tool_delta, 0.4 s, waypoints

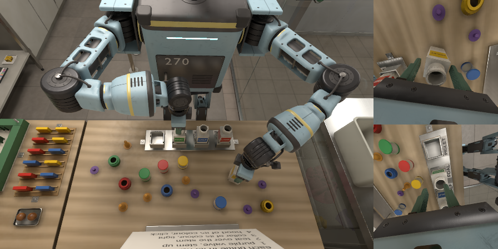R -3 677 364, 0 100 0, -2 0 100, 39. L 245 766 216, 1 100 0, -42 1 -91, 72. Base. Camera 863, 4 88 48, 100 -4 0

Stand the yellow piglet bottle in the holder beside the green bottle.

R513425495500500500491 L500501505500500500473 B500500500
